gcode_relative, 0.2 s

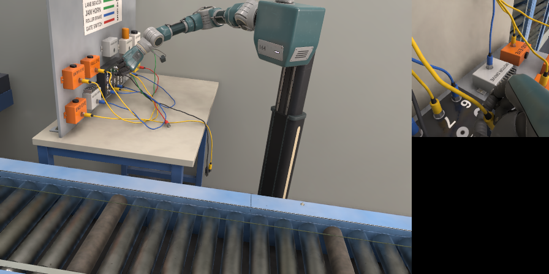R 482 -522 1003, 48 -65 -59, 60 74 -32, 0, tips 18 42 107, 19 51 108, 7 46 62, -10 43 56, -22 42 51. Base. Camera 1139 989 1486, -56 -71 -43, -81 58 9

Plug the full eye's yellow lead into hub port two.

G91 G1 X-7.1 Y6.2 Z0.1
